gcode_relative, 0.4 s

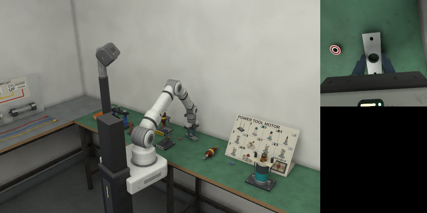R 650 171 820, 0 0 -100, 99 -17 0, 37. Base. Camera -795 -1213 1899, 59 71 -38, 77 -64 -3

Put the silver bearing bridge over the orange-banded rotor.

G91 G1 X-11.2 Y-72.6 Z33.8 A0.1 B-0.1 C-0.5 S0.0
